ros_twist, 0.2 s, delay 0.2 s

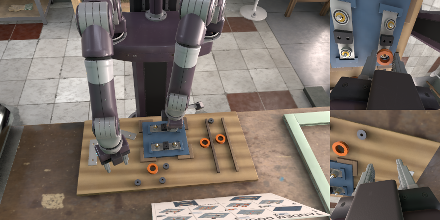R 524 -177 87, 0 1 -100, 39 -92 0, 52. L 361 33 66, -28 1 -96, -96 0 28, 36. Base. Camera 938 -75 899, -61 8 -79, 10 100 3

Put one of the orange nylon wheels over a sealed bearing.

right_twist: {linear: {x: 0.000, y: 0.000, z: 0.000}, angular: {x: 0.00, y: 0.00, z: 0.00}}
right_gripper: {position: 0.052}
left_twist: {linear: {x: -0.001, y: 0.002, z: 0.000}, angular: {x: 0.00, y: 0.00, z: -0.01}}
left_gripper: {position: 0.001}
cmd_vel: {linear: {x: 0.000, y: 0.000}, angular: {z: 0.00}}
